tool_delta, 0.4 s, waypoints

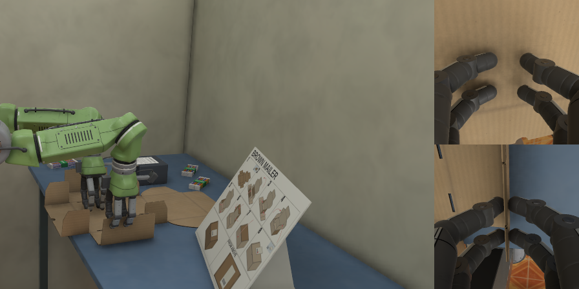R -210 531 1204, -8 99 15, 48 17 -86, 1, tips 18 -8 148, 18 9 148, -18 9 148, -18 -8 147. L -324 583 1420, 13 97 -21, 47 -25 -85, 20, tips 18 20 147, 18 -17 146, -18 -18 146, -18 20 146. Base. Camera 603, 2 25 97, 100 -9 0

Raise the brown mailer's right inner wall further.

R502465476470499500499t500517492i500476488m500479488r500519489 L497496513499500499517t500500500i500483504m500487505r500500500 B500500500
